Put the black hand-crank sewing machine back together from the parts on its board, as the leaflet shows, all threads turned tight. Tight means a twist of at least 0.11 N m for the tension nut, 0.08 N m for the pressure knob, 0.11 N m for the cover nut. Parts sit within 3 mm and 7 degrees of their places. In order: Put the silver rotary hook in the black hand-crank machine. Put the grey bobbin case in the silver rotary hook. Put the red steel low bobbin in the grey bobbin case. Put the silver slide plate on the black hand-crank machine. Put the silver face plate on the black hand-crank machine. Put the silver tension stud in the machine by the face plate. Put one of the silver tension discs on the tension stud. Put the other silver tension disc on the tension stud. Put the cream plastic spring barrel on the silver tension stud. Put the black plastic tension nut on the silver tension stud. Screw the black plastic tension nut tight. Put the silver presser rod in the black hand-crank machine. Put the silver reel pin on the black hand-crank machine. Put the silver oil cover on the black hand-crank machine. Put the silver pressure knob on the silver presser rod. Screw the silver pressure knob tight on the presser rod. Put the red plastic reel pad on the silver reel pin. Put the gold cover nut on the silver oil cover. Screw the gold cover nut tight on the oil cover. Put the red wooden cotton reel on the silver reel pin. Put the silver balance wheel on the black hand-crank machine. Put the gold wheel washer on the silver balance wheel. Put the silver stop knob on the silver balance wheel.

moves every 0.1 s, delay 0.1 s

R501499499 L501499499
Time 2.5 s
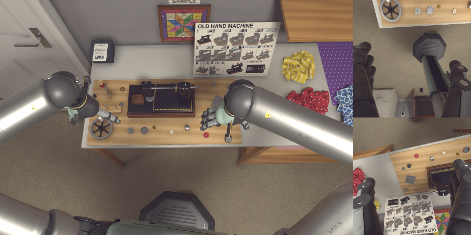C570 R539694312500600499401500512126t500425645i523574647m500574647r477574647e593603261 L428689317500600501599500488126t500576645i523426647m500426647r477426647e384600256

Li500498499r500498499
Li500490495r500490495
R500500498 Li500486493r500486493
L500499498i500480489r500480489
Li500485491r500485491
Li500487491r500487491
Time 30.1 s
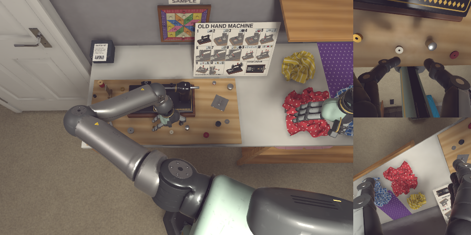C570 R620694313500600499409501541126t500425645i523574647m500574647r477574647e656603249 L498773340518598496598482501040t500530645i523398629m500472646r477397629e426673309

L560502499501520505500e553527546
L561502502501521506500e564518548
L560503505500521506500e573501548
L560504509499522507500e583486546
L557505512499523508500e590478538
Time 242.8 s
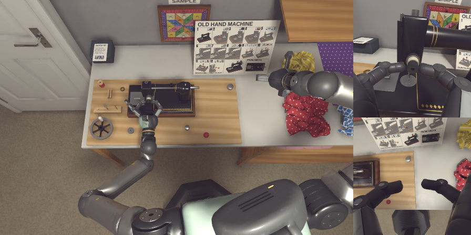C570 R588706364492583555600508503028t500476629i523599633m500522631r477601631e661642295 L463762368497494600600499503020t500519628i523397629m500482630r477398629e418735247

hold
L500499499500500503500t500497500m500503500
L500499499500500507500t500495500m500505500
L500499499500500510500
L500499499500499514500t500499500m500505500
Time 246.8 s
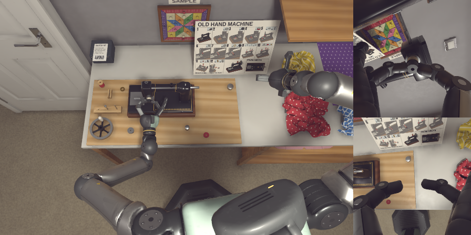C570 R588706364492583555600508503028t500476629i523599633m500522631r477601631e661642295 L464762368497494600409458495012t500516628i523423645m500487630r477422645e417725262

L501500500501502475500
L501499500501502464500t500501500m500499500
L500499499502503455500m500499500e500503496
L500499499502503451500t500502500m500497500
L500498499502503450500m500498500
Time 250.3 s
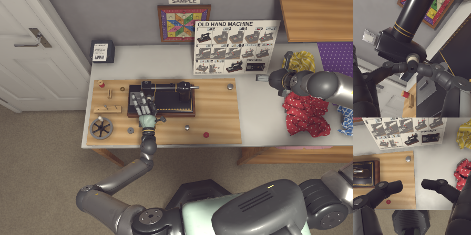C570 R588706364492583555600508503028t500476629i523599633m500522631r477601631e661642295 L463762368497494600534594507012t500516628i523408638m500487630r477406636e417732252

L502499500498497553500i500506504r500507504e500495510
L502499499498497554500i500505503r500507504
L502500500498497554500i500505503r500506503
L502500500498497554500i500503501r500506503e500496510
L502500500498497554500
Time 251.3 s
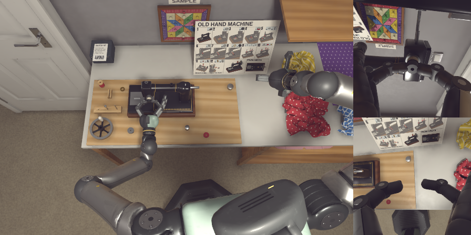C570 R588706364492583555600508503028t500476629i523599633m500522631r477601631e661641295 L464762368498493600400491497012t500516628i523421645m500487630r477422645e416726260

L501501500499498531500
hold
hold
L501501500500499500500
hold
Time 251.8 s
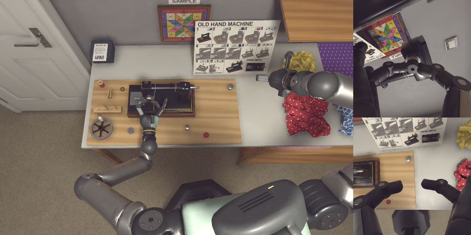C570 R588706364492583555600508503028t500476629i523599633m500522631r477601631e661642295 L464762368498493600411455495012t500516628i523421645m500487630r477422645e417725262

hold
hold
hold
L500499499500500500500
hold
hold
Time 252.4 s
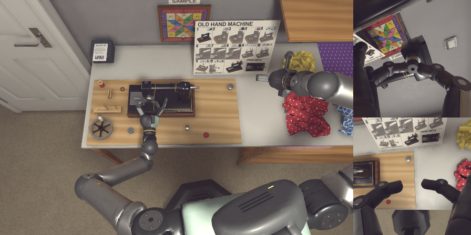C570 R588706364492583555600508503028t500476629i523599633m500522631r477601631e661642295 L464762368497493600411454494012t500516628i523421645m500487630r477422645e417725262

hold
L500499499500500500500
hold
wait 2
L500500500500500496500t500496498i500501500m500506497
L501501500501501491500t500499499i500501500m500502499
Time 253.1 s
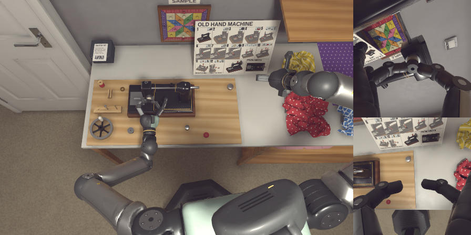C570 R588706364492583555600508503028t500476629i523599633m500522631r477601631e661642295 L464762368497494600411455495012t500516629i523421645m500487630r477422645e417725262

L501500500501501484500t500501500i500499500m500499500
L501500500501501476500i500499500
L500500500501502464500t500501500m500499500
L500499499502503455500t500501500m500499500e500503496
L500498498502503451500t500502500m500497500
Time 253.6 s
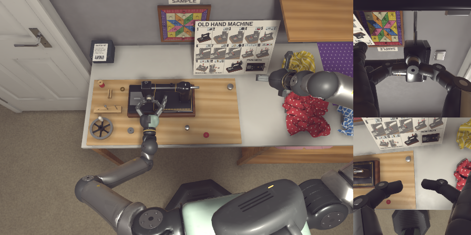C570 R588706364492583555600508503028t500476629i523599633m500522631r477601631e661642295 L464762368497494600400500497015t500519629i523421645m500486630r477422645e417727260

L500497499502503450500t500502500
L500498499502503451500t500502500e501504495
L500498499503502451500t500501500i500493496r500493497
L499499499502503450500t500499500i500487492m500499500r500486492
L499499498502503450500t500499500i500486492r500486492e500503494
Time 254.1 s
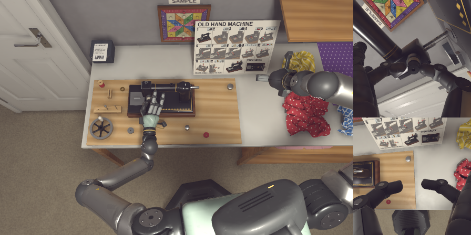C570 R588706364492583555600508503028t500476629i523599633m500522631r477601631e661642295 L464762368497493600441581504020t500520629i523418643m500483630r477418644e417729257

L499498498502503451500i500487491r500488492
L499499499502503451500i500489492r500489492
L499500499502503450500r500491493e501505494
L499499499502502451500
L499499499502503450500
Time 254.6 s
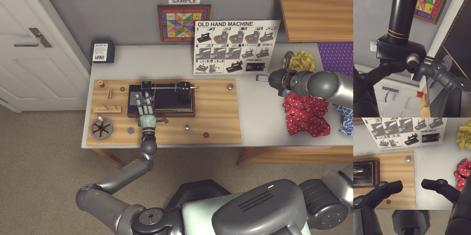C570 R588706364492583555600508503028t500476629i523599633m500522631r477601631e661642295 L463762368497494600529596507020t500520629i523400632m500482630r477401632e417731253

L500499498503503450500e502505494
L500500498502503451500
L499500499502503450500
L499500499502502450500e503505494
L500500499502502454500
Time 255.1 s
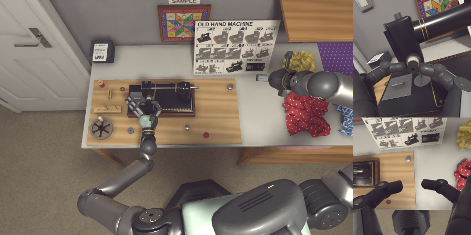C570 R588706364492583555600508503028t500476629i523599633m500522631r477601631e661642295 L463762368498494600594533504020t500520629i523399631m500482630r477399631e418734248

L500500499502502471500i500499499r500499499
L500499499501501490500
hold
L500499499i500499499
Lt500498500i500499499m500501500r500499499
L501499498500500503500t500495500m500504500
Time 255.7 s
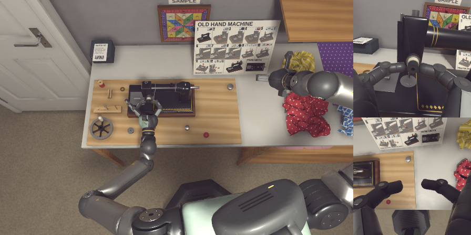C570 R588706364492583555600508503028t500476629i523599633m500522631r477601631e661642295 L463762368497493600600498502020t500520629i523398630m500482630r477398630e419736247

L501499498500499507500
L500499499499499510500t500496500m500504500
L500499499499499514500t500500499m500502499
L500499499499499522500t500499498i500503503m500506497r500504503e498496506
L500499500499499530500t500496497i500506505m500509495r500506505
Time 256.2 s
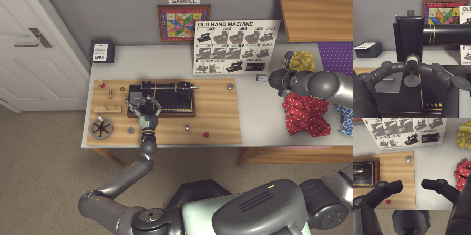C570 R588706364492583555600508503028t500476629i523599633m500522631r477601631e661642295 L463762368497494600599514504014t500516629i523398629m500485631r477397629e418735247

L500498500499498540500t500495497m500509495r500506505
L501498499498497549500t500494498i500506505m500509496r500506505e499495509
L501498500498497553500i500506505r500506505
L501498500498497553500i500507505r500507505
L501499499498497554500i500506504r500507504e499495509
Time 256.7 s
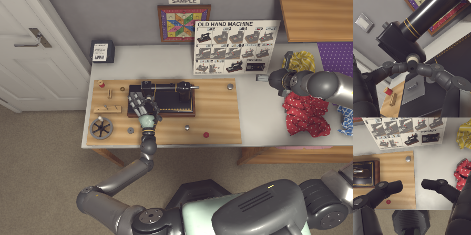C570 R588706364492583555600508503028t500476629i523599633m500522631r477601631e661642295 L463762368497494600561579507012t500516628i523405635m500486630r477405636e417732251

L502499500498497554500r500507504
L501499500498497553500i500505503r500507504
L501499499498497553500i500505503r500507504e500495510
L502499499498497554500i500505503r500507504
L502500500498497554500
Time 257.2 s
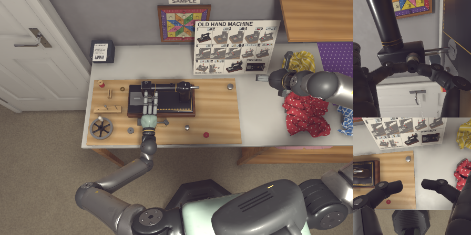C570 R588706364492583555600508503028t500476629i523599633m500522631r477601631e661642295 L464762368497493600466594505012t500516628i523413641m500486630r477416642e417730255

L502500500498497554500i500503501r500504502e501496510
L502500500498497554500
L502500500498497553500i500502501
L501501500498497553500i500504502e502496510
L501501500498497553500
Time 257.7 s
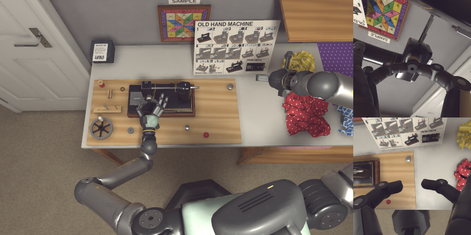C570 R588706364492583555600508503028t500476629i523599633m500522631r477601631e661642295 L464762368498493600402521499011t500516628i523418643m500487630r477421645e416727259

L501501500498497550500
L501501500499498532500
L501501500500499511500
hold
hold
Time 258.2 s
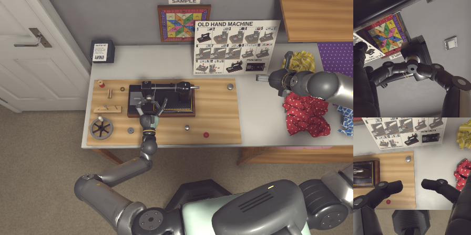C570 R588706364492583555600508503028t500476629i523599633m500522631r477601631e661642295 L464762368498493600411455495011t500516628i523421645m500487630r477422645e417726261

L500499499500500500500
hold
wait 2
L500499499500500500500
hold
hold
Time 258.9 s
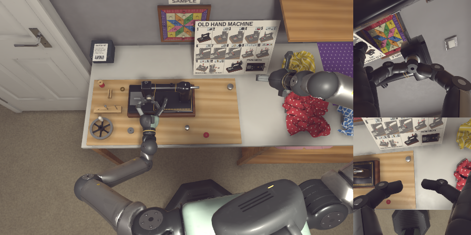C570 R588706364492583555600508503028t500476629i523599633m500522631r477601631e661642295 L464762368498493600411454495011t500516628i523421645m500487630r477422645e416726261

hold
Li500501500m500508496r500501500
L501500500500500496500t500497499m500504499
L501501500500500491500t500501500i500499500m500501500r500499500
L501501500501501484500i500499500m500499500r500499500
L501500500501502476500t500501500
L501499500501502464500m500499500
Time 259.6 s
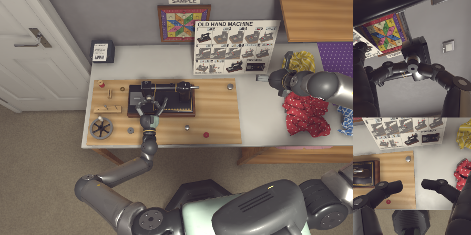C570 R588706364492583555600508503028t500476629i523599633m500522631r477601631e661642295 L464762368497493600406467495014t500517629i523421645m500486630r477421645e417727261

L500499499502502455500t500501500m500498500e501504496
L500498499502503451500t500502500m500497500
L500498499502503451500
L500498499502503450500e501504495
L500499498502503450500
